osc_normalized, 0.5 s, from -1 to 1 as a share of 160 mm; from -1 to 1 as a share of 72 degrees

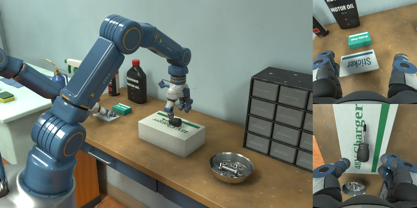R 350 -556 1079, 0 0 -100, 71 -70 0, 59, tips 0 -41 116, 15 40 117, -15 40 117. L 572 -242 1000, 56 -67 -48, -80 -60 -9, 115, tips 0 72 116, 15 -71 117, -15 -71 117. Camera -765 -394 1606, 91 -6 -41, -7 -100 -1

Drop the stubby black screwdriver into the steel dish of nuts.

[-0.010, 0.020, -0.238, 0.001, 0.001, -0.018, 0.09, 0.000, -0.011, 0.000, 0.000, 0.018, 0.007, 0.000, 0.018, 0.007, -0.003, 0.000, -0.001, 0.000, 0.000, 0.000, -1.00, 0.000, 0.000, 0.000, 0.000, 0.000, 0.000, 0.000, 0.000, 0.000]
